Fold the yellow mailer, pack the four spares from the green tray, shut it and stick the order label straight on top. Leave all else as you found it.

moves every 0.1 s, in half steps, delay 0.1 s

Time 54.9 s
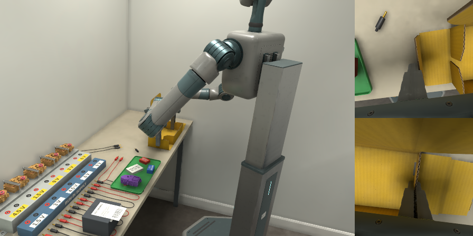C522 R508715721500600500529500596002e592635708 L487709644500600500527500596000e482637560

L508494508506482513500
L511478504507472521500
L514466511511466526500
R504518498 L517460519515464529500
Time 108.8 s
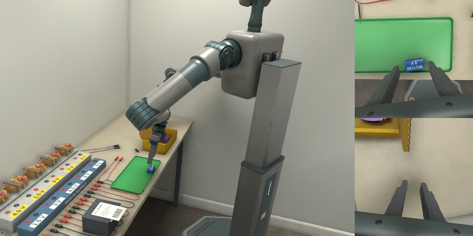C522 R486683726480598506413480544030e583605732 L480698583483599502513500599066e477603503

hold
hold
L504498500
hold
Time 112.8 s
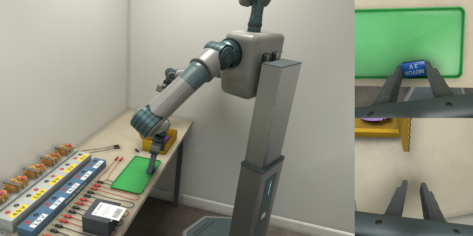C522 R486682725480598506413480544030e583605732 L481712583483598502513500599051e481611505

L502470499e487484499
L503440501e479470496
L506410513e473464499
L513400529500502500500
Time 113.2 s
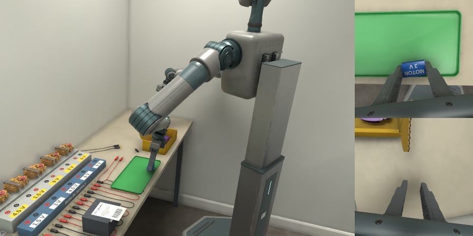C522 R486682725480598506413480544030e583605732 L481705583483598502513500599051e478607504

L524414560500504500500
L531438587500506500500
L536462609500508500500
L538474617500508500500
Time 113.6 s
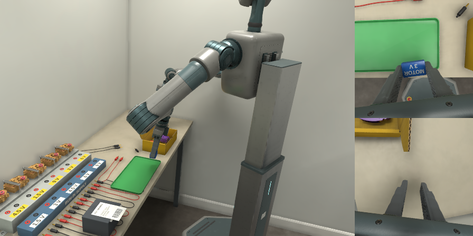C522 R486682725480598506413480544030e583605732 L485693596483598503516500599051e477613513

L539480620500508500500e502586621
L536482619500508500500
L533486621500508500500
L525490622500510500500
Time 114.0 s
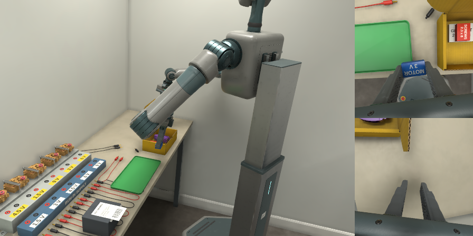C522 R486682726480598506413480544030e583605732 L490690616483599503520500598051e477627533

L517496624500510500500
L508502625501512502500
L504504625501512502500
L501506617501510502500e504514614
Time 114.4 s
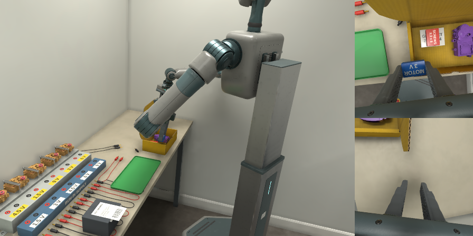C522 R486682726480598506413480544030e583605732 L492690638483599504527500596051e479634554

L501504582500508500500
L501500543
hold
hold
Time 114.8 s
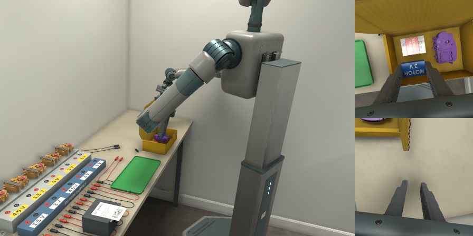C522 R486683726480598506413480544030e583605732 L492691649484599504530501595051e479635565

hold
hold
hold
L502538499
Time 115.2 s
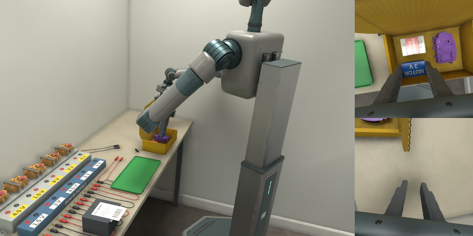C522 R486682726480598506413480544030e583605732 L492691648484599505530500595051e479635565

L502574499
L501598497500498500500
L502594499
L502576499
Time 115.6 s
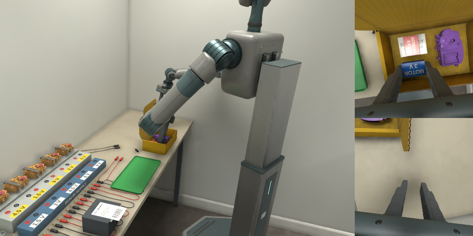C522 R486682726480598506413480544030e583605732 L491705648484599504529501596051e483638563

L502556499
L502530499
L502514499501500502510
hold
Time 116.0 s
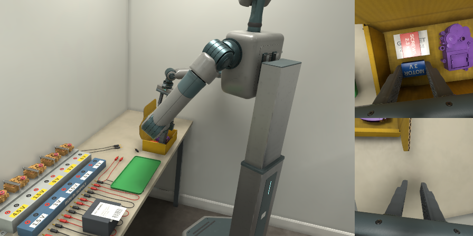C522 R486682726480598506413480544030e583605732 L492712649483599505529501596059e485640562

hold
hold
L502494499
L502476499e486490504
L502452499
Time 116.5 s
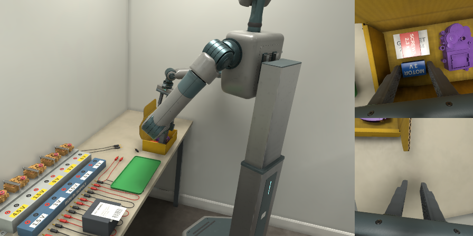C522 R486682726480598506413480544030e583605732 L492712648483598505529501596061e485640562

L500424500
L502406499500502500500
L500394496500510500500
L500396489501518502497
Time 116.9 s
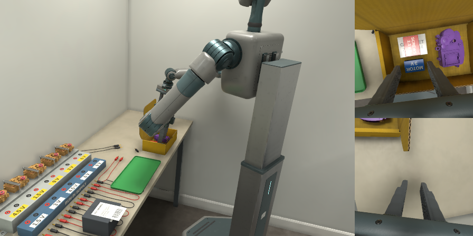C522 R486682726480598506413480544030e583605732 L491697648483598505531500595061e481636563

L497414484502530504500e457460490
L495436478502538504500
L494452476502544504497
L491460475502546506500
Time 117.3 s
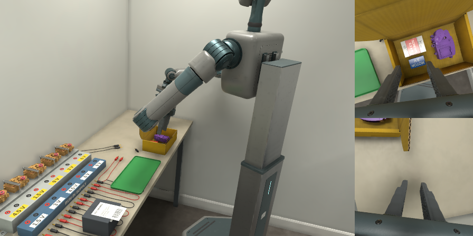C522 R486682726480598506413480544030e583605732 L490685645482598510549500587055e474630560

L491462475502546506497
L489464474502546506500
L486464478502546506497
L485466476502546506500
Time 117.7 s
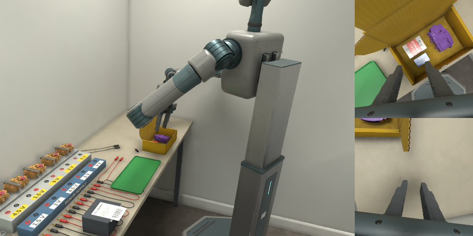C522 R486682726480598506413480544030e583605732 L488679641483597516571501570049e468623552

L485466476503546507497
R501492497500500500495 L483464475503544507500
R495458489500496500500 L484466474502546506497
R488418477502494499492 L483464477502546506500
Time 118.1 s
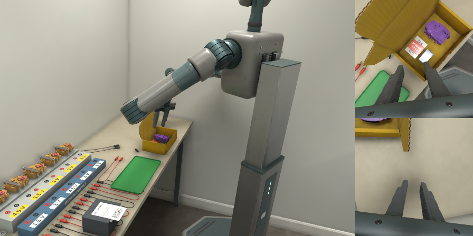C522 R486681725480598505412480544025e583604732 L485673637484596523587503549043e463614544

R483388470503492501500 L481466476502546506497
R480380465502492499495 L481468476504546505500
R477382458502492499500 L476470475504546505500
R474388446502490499485 L471472478505546502497
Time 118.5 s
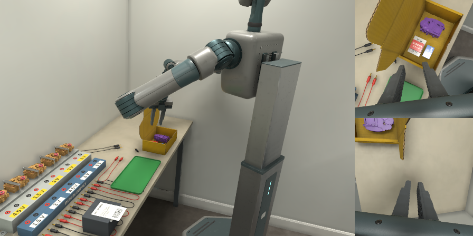C522 R482662720480598506410479539015e579596734 L482668633488595528597505523040e460604535

R471404428502490499500 L464476477505546502500
R469418413502490499513 L456480478506544499500
R464438398502490499500 L443488479507544497500
R464454391502492499495 L433492481510544493500
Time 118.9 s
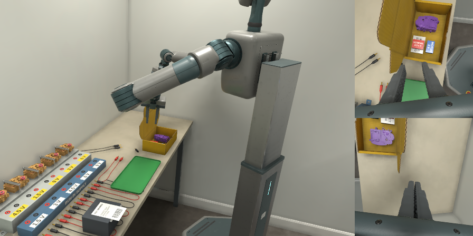C522 R476647706480598506408479534013e570589731 L474665629497594534600505496037e458592524

R465472384502492499500e429484446 L422500481511544491500
R467482388502492499500 L419500485511542491500
R478490420 L441500491508530494500
R491494458
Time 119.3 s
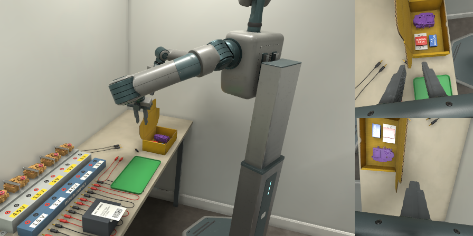C522 R470643687480598506407479529000e559587722 L461665626511592538596500473037e458584518

hold
hold
L504498500
hold
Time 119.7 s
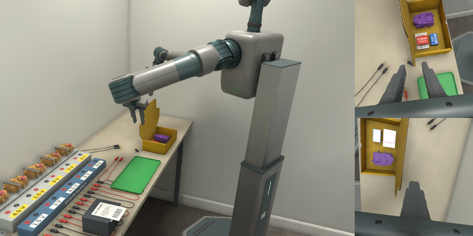C522 R470643686480598506407479529000e558587721 L460665626512592539595500470037e458584517

R497502484 L502514504501500497500
R487508460 L505538517500500496500e495524528
R480512439 L507556527499500492500e492536543
R477516427 L508560529497500493500
